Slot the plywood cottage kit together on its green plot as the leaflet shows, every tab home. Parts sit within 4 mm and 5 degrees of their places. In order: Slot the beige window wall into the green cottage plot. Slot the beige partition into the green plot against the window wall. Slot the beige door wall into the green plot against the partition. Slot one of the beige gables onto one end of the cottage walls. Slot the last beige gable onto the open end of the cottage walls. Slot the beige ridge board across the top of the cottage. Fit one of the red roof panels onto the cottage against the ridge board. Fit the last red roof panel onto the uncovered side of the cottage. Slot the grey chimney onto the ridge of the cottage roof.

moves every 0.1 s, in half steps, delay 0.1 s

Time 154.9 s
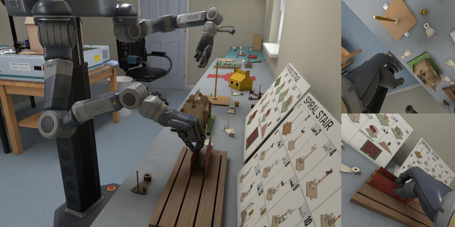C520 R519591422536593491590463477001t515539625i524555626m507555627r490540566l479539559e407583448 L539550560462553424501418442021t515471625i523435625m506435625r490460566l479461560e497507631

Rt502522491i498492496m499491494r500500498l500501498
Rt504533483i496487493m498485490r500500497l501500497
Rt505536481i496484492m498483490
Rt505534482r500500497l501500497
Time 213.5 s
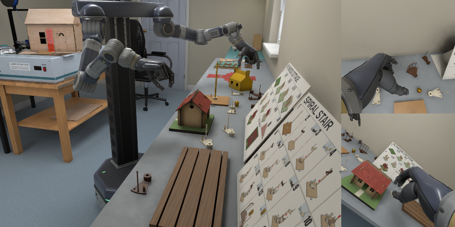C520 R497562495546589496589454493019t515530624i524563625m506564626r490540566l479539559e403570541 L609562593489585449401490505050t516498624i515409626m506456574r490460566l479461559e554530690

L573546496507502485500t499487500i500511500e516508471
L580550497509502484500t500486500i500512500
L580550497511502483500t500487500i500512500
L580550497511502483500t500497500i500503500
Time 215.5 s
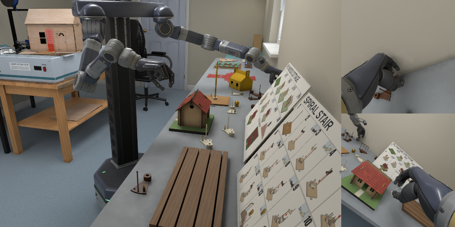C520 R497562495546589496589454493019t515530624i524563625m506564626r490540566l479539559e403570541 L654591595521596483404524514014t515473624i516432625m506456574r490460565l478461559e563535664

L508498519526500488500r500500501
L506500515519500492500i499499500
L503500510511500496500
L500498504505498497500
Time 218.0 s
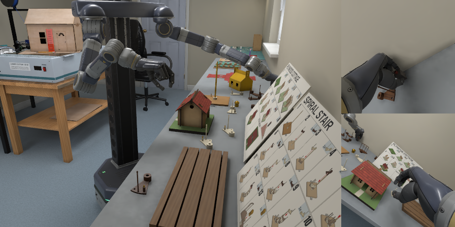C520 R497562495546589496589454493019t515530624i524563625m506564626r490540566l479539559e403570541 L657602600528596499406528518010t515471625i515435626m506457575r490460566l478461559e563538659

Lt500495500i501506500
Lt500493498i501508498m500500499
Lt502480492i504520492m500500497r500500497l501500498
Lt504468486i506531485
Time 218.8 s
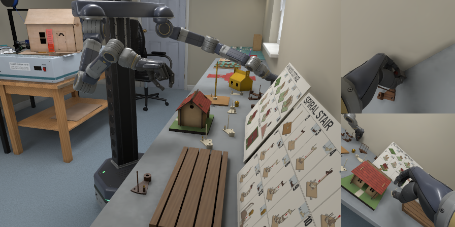C520 R497562495546589496589454493019t515530624i524563625m506564626r490540566l479539559e403570541 L657602600528596499406528518005t515468624i515440625m506456570r490460562l479460556e563538659

Lm500500497r500500497l500500498
hold
Lm500500497r500499498l501502500
Lm500500498
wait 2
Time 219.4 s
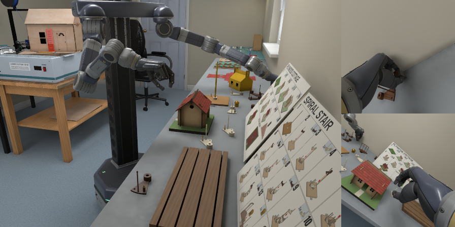C520 R497562495546589496589454493019t515530624i524563625m506564626r490540566l479539559e403570541 L657602600528596499406528518005t515468624i515440625m506456565r491459559l479462554e563539659

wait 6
L496488500
L496478500
L498466501
L498458501e506478506
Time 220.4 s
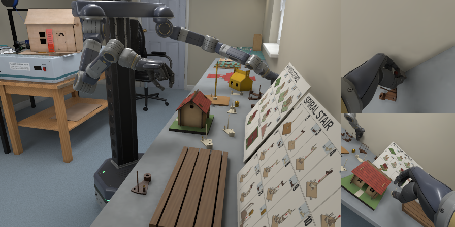C520 R497562495546589496589454493019t515530624i524563625m506564626r490540566l479539559e403570541 L657598600528596499406528518005t515468624i515440625m506456565r491459559l479462554e563537660

L496458502e505476509
L496462500e504478507
L496476500e503490501
L498490501
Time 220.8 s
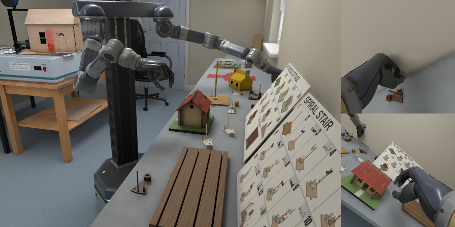C520 R497562495546589496589454493019t515530624i524563625m506564626r490540566l479539559e403570541 L657591601528596499406528518005t515468624i515440625m506456565r491459559l479462554e564533662

hold
hold
R487496493 L490490503
R473490483 L481478503
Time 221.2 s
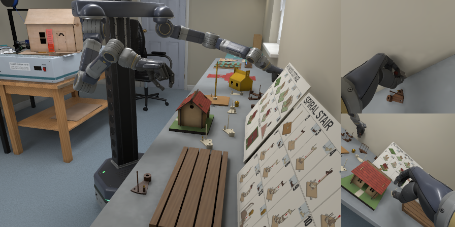C520 R496562495545589496589454493019t515530624i524563625m506564626r490540566l479539559e403570541 L657590601528596499406528518005t515468624i515440625m506456565r491459559l479462554e564533663

R452482471 L470460503499500498500
R437478459 L459446500498500496500
R427474451 L453432489499502489500e496476534
R425474450 L449422478499502485500e496474530
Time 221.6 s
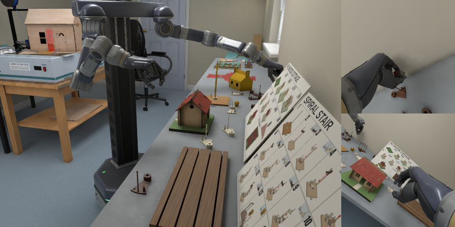C520 R484558486546589496589454493019t515530624i524563625m506564626r490540566l479539559e399567538 L649579600532595498407532518005t515468624i515440625m506456565r491459559l479462554e563529671

R427476451 L444414469497502481500e499476519
R434478454 L443412463496502480500e500478512
R450482466 L443414463496502480500e502480504
R467488482 L441422459497502481500e505482493
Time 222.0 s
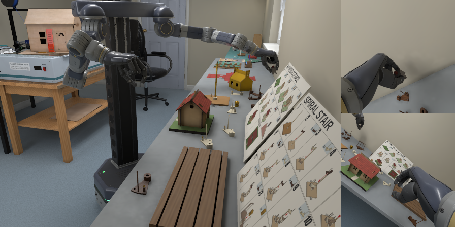C520 R470553477546589497589454493019t515530624i524563625m506564626r490540566l479539559e394562534 L637560592546589494413546518005t515468624i515440625m506456565r491459559l479462554e563524675

R484494491 L434442454498502488500e509482479
L426462447499502494500
L420482441
L413494436501502502500e514502442
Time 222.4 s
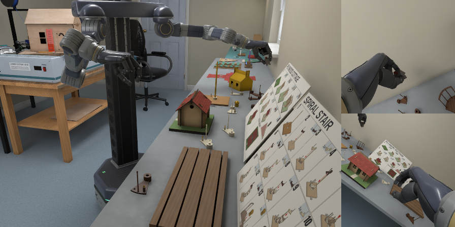C520 R468552475546589497589454493019t515530624i524563625m506564626r490540566l479539559e394561533 L621551581552585493417552519005t515468624i515440625m506456565r491459559l479462554e565522669

L412498434e514498433
L413500436501502502500e512496430
L410500435502502504500e508502423
L411498437e503502414
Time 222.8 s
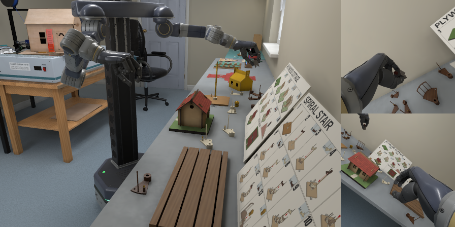C520 R468552475546589497589454493019t515530624i524563625m506564626r490540566l479539559e394561533 L602551566550586493416551520005t515468624i515440625m506456565r491459559l479462554e567522654

L411500437499500503500e497498408
L413500436499502503500e492500411
L412498434502502504500e486504407
L413498436e478500401
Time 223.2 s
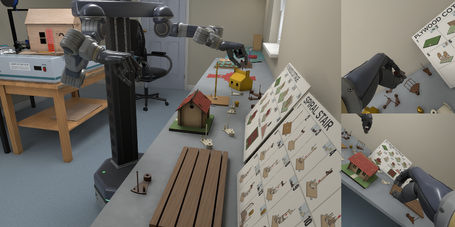C520 R468552475546589496589454493019t515530624i524563625m506564626r490540566l479539559e394561533 L582551552548587492415549521005t515468624i515440625m506456565r491459559l479462554e565522634

L413500436501500502500e471504404
L411498437499502503500e463504407
L411498437500502504500e458498411
L413500436e448500410
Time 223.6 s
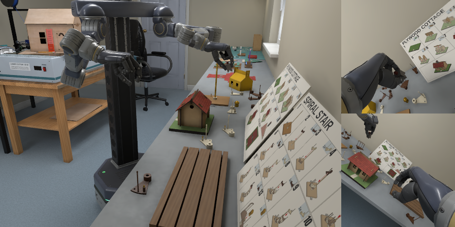C520 R468552475546589497589454493019t515530624i524563625m506564626r490540566l479539559e394561533 L562551537546588493414547522005t515468624i515440625m506456565r491459559l479462554e557522613

R499496503 L415502437500502504500e442504415
L417506440501502511500e441502425
L424514444503502519500e442504436
L430520447505502525500e446506447
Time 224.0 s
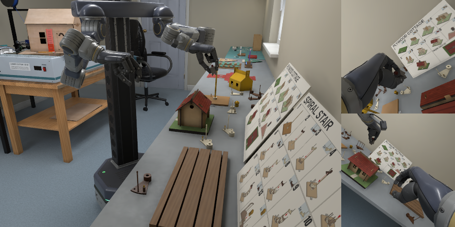C520 R467552475546589497589454493019t515530624i524563625m506564626r490540566l479539559e394561533 L543553523539592494411539524005t515468624i515440625m506456565r491459559l479462554e544522597

L436526450507502530500
L443530454507502533500
L456532465506500528500
L469528476503500519500
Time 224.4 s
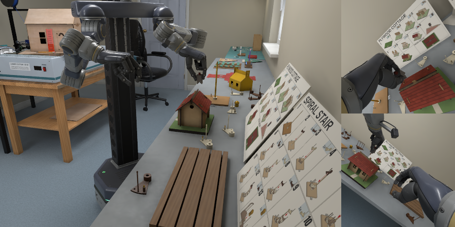C520 R467552475546589497589454493019t515530624i524563625m506564626r490540566l479539559e394561533 L529560513517598500405517526005t515468624i515440625m506456565r491459559l479462554e533525588

L483518489501500511500
L496512500
hold
L502500504
